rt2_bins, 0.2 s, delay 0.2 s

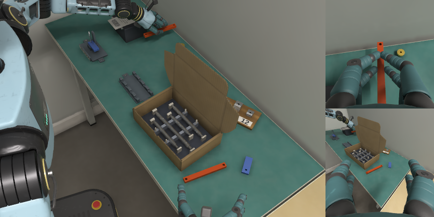R 424 -339 1086, 52 77 -38, 85 -52 10, 112, tips 19 -66 131, 19 66 131, -19 66 131, -19 -66 131. L 606 511 890, 73 12 -67, 11 -99 -6, 0, tips 18 8 131, 19 -5 132, -19 -11 131, -19 17 131. Base. Camera 232 -585 1777, 20 59 -78, 94 -33 -1

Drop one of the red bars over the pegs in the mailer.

0 128 128 128 128 128 128 0 128 128 128 128 128 128 128 128 128 128 128 128 106 97 131 129 128 133 255 128 128 128 128 128 128 128 128 128 128 128 128 128 128 128
